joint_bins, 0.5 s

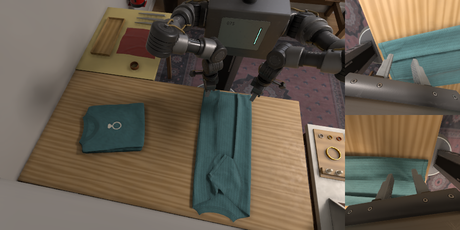R joints 113 13 -109 139 -65 5 107, 345 -119 134, 1 0 -100, -96 -28 -1, 43. L joints 112 16 -106 143 -68 5 100, 334 132 138, 0 0 -100, 91 -42 0, 43. Torso joints 687. Base. Camera 960 -161 1016, -44 -11 -89, -19 98 -3

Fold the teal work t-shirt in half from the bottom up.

99 90 114 129 128 89 202 99 162 57 16 129 247 66 195 100 127 128 128 128
